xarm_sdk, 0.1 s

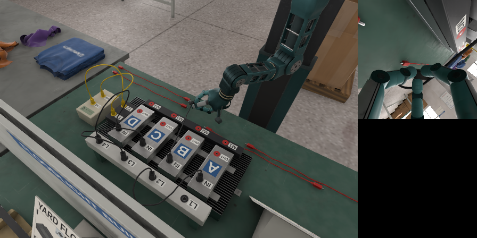R 287 -223 94, 10 -75 -66, 14 -64 75, 11, tips 0 -11 151, 13 8 151, -14 8 152. Base. Camera 911 99 769, -56 -37 -74, -57 82 3
arm.set_servo_cartesian([287.3, -222.7, 94.4, 131.1, 2.1, 9.5])
arm.set_gripper_position(65)
arm.move_thumb(0.0, -10.6, 151.0)
arm.move_index(13.4, 7.7, 150.5)
arm.move_middle(-13.7, 7.9, 152.3)
base.move(0.0, 0.0, 0.0)

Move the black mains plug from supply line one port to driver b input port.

arm.set_servo_cartesian([269.7, -223.1, 86.9, 134.3, -4.2, -7.2])
arm.set_gripper_position(2)
arm.move_thumb(0.0, -5.1, 148.0)
arm.move_index(6.9, 4.2, 147.0)
arm.move_middle(-1.2, 0.4, 145.8)
